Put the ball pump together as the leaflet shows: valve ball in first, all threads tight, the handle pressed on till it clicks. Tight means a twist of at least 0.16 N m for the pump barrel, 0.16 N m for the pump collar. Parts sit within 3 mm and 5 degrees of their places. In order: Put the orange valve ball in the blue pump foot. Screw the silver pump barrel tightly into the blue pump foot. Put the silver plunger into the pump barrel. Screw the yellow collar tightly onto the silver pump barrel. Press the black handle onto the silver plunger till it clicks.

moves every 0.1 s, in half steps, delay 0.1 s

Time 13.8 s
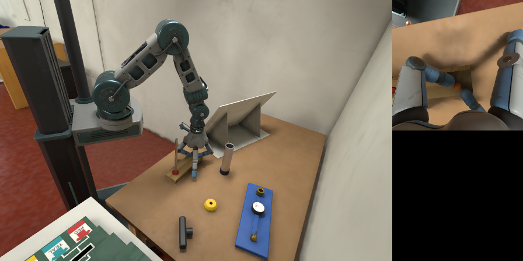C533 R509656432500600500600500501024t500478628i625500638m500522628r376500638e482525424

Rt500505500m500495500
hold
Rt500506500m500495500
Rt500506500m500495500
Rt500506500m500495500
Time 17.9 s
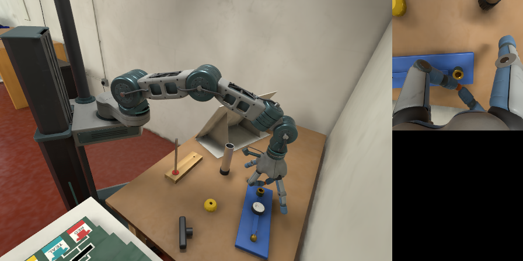C533 R575643383500600500594499535009t500487628i614500646m500515627r386500647e510552402

R498516501
R496530501
R496534501
R497530503e501524496
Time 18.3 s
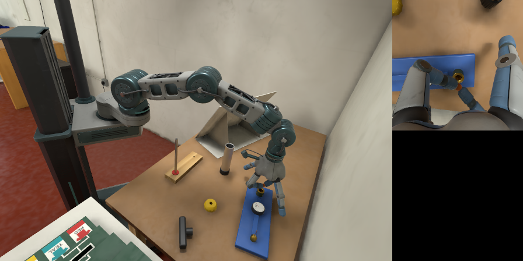C533 R574647383500600500594499535009t500487628i614500646m500515627r386500647e510553402

R499524503e501524496
R499518498e504512499
R500508500500500500500e504504501
Rt500501499m500499499
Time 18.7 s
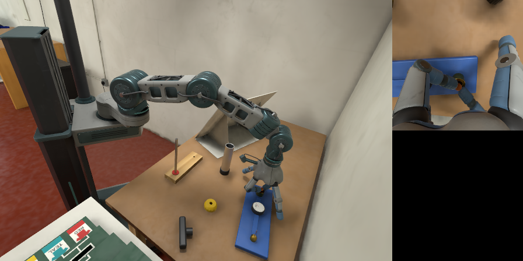C533 R574652383500600500594500535009t500487628i614500646m500515627r386500647e511557402

hold
R499500498498500501500t500499500m500501500
Rt500496500m500503500
Rt500494500m500505500
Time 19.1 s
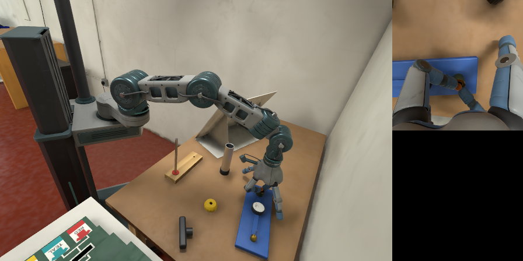C533 R574652383500600500594500535011t500486628i614500646m500516628r386500647e511557402

Rt500493500i505500496m500506500r495500496
Rt500496500i507500494m500503500r492500494
R500498500i508500494r492500494
R500486500m500499500r494500495
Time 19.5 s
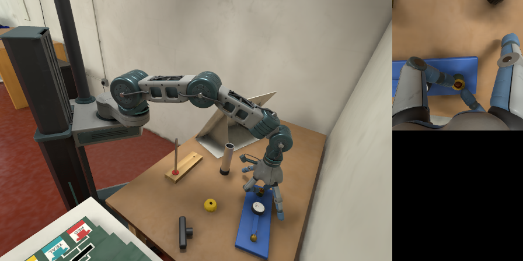C533 R574652383500600500594500535023t500479628i619500642m500521628r381500642e511558402

R500472500i503500497
R500456500r498500498
R500448500i501500499
R502452499
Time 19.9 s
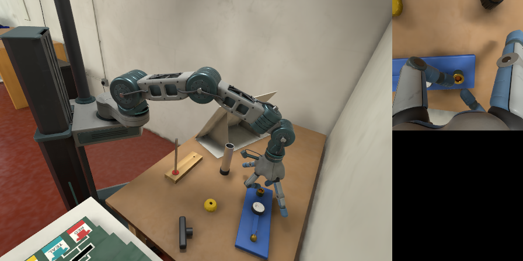C533 R574645383500600499594500535022t500479628i623500639m500520628r377500639e510554402

R500466500
R500482500
hold
hold
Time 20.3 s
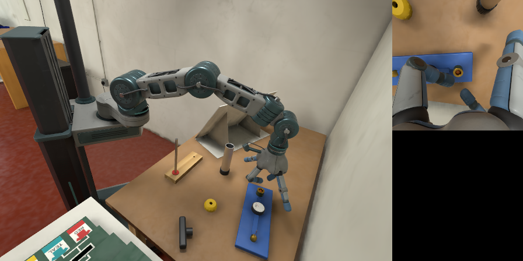C533 R574639383500600500594500535022t500479628i624500638m500520628r376500638e509550402

hold
Rt500499503i499500501m500502503r501500501
Rt500487517i493500506m500514518r507500506
Rt500464529i482500513m500540531r518500513
Rt500441525i475500516m500556526r525500516
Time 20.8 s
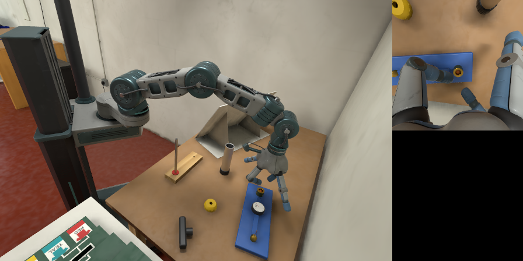C533 R574639383500600500594500535038t500471641i620500642m500528639r380500642e509550402

Rt500444510i477500513m500557511r523500513
hold
Rt500486497m500520497
Rt500496499m500508499
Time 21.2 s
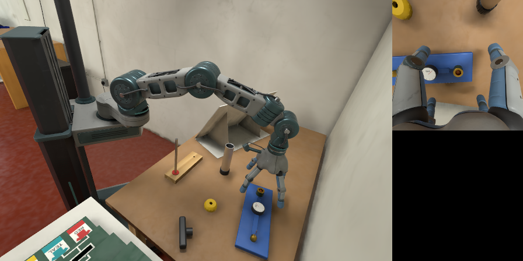C533 R574639383500600500594500535160t500409658i595500657m500588658r405500657e509550402

hold
R499488503499500498500t500502501i497500501m500497501r503500501
R496468506497496492500t500508503i489500504m500488504r511500504
R487444513495490485500t500510500i491500500m500491500r509500500
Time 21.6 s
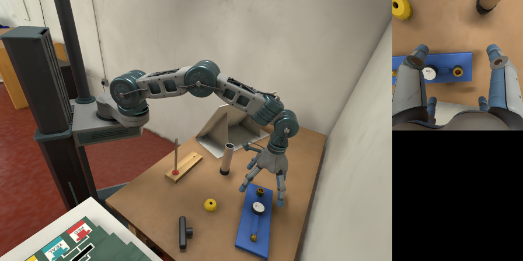C533 R574637383501600499594499535160t500408658i592500658m500591658r408500658e509549403

R476428523493484479500t500510499i491500499m500492499r509500499
R465420533490482476500t500507498i494500498m500494498r506500498
R457422542490478476500t500510499i492500499m500492499r509500499e404414515
R453426547490476482500t500511500i490500499m500491499r510500499
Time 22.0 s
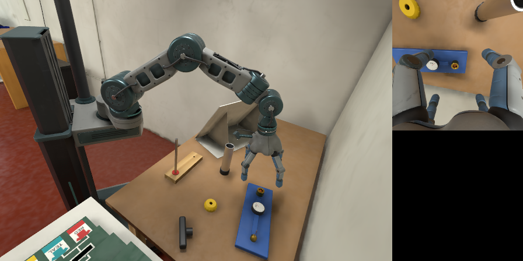C533 R569622389518598494588487547140t500421658i581500658m500580658r419500658e496531404

R449432551492476490500t500512500i490500499m500490499r511500499
R444438561496474501500t500512500i489500500m500490500r511500500
R435442572501470515500t500512500i488500500m500489500r512500500
R430458576504470526500t500512500i488500500m500488500r513500500
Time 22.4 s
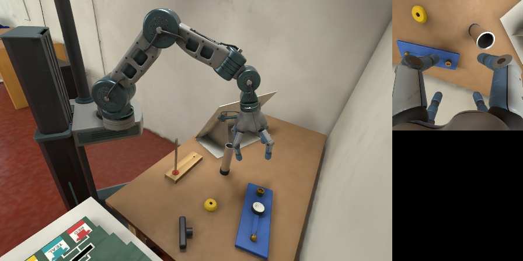C533 R558608400524597493576485563112t500437658i568500658m500568658r433500657e478517409

R433494577505472534500t500512500i488500500m500489500r512500500
R447524562505478534500t500512500i488500500m500488500r512500500
R470542535504486526500t500511500i488500500m500488500r512500500
R488540515504492518500t500505500i488500500m500488500r511500500
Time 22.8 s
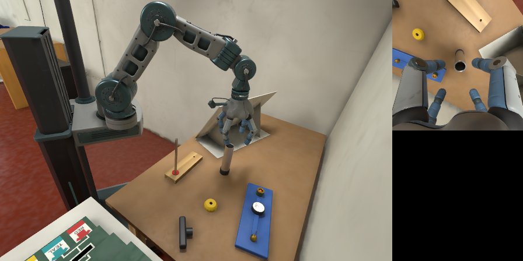C533 R545608414505600499565498576083t500452658i553500658m500554658r447500658e474514413

R497522505t500503500i495500500m500495500r505500500
R501506502i495500500m500495500r504500500
Rt500505499i495500499m500494499r505500499
Rt500501500i497500500m500497500r502500500
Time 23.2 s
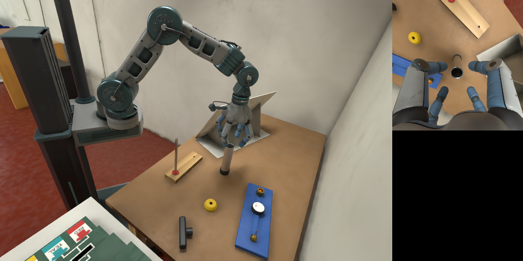C533 R544612415499600500564500577069t500457658i545500658m500545658r455500658e479516414

Ri499500500m500499500
hold
R499508498t500502499i497500499m500497499r503500499
R499526498t500506498i492500498m500492498r508500498
R497540499t500505500i495500500m500495500r505500500
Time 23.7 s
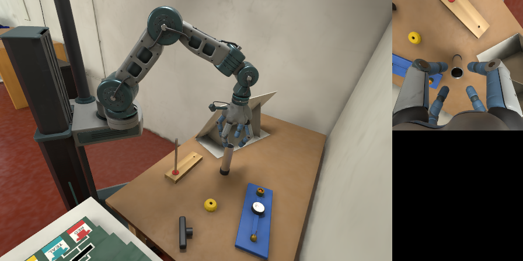C533 R544612415499600500564500577065t500458657i542500657m500543657r457500657e479516414

R497546499501500497500r503500501
R497544499t500504500i493500499m500493499r507500499e511518494
R499536498t500502500i498500500m500498500r502500500e509518495
R500524500t500505499i492500498m500492498r508500498
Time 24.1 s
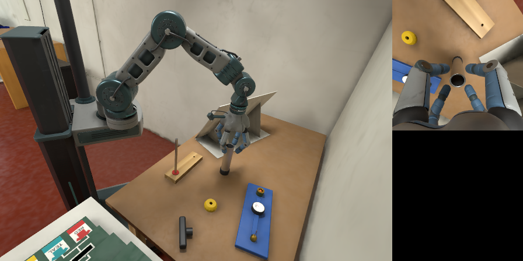C533 R543622415500600501564500577053t500464657i536500657m500536657r464500657e482519413

Rt500513495i482500493m500481493r519500493
Rt500501500i499500500m500498500r502500500
R500500500t500496502i506500503m500506503r494500503
R500500500t500493503i509500504m500510504r491500504
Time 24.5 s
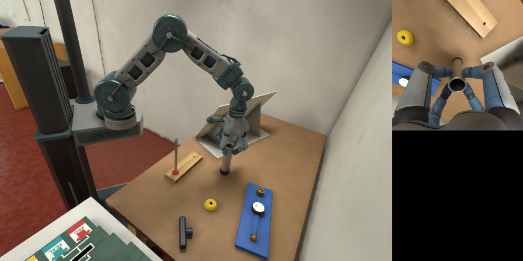C533 R543625415500600501564499577034t500472655i526500654m500526654r474500654e483520413

Rt500502501i505500502m500504502r495500502
Rr499500500
Rt500505500i499500500
Rt500504500i499500500
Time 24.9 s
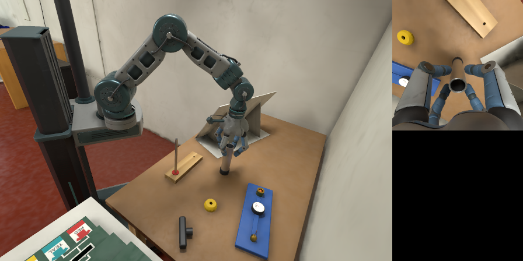C533 R543625415500600501564499577045t500469657i534500658m500533658r466500658e482520413

Rt500504500
Rt500505500
Rt500505500
Rt500505500
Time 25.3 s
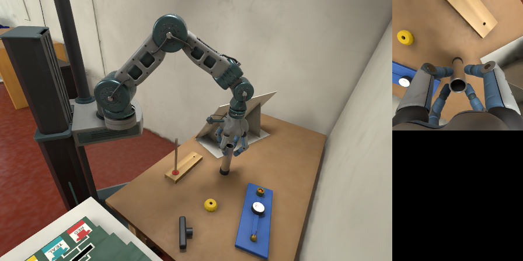C533 R543625415500600501564499577039t500475657i533500658m500533658r467500657e482520413

Rt500505500
Rt500505500
Rt500501499i498500499m500497499r501500500
Rt500502498i493500498m500491497r506500498
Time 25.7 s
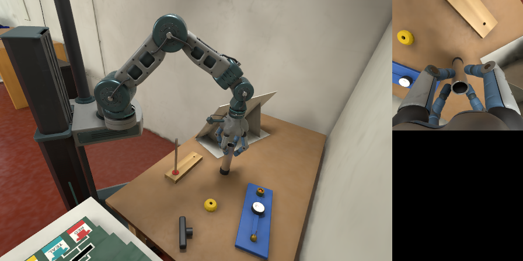C533 R543625415500600501564499577034t500480658i533500658m500534658r467500657e482520413

Rt500505497i489500496m500486495r511500496
Rt500507496i489500496m500487495r511500496
Rt500508496i492500497m500488496
Rt500508497i495500499r505500499
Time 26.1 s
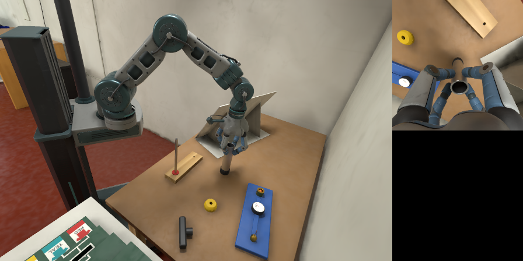C533 R543625415500600501564499577032t500480657i525500655m500531657r474500655e483520413

hold
hold
hold
R504478494500488500500
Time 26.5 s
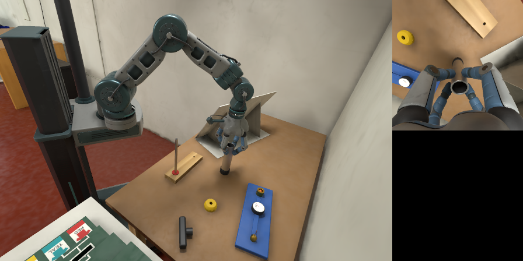C533 R543625415500600501564499577032t500480657i525500655m500531657r474500655e483520413

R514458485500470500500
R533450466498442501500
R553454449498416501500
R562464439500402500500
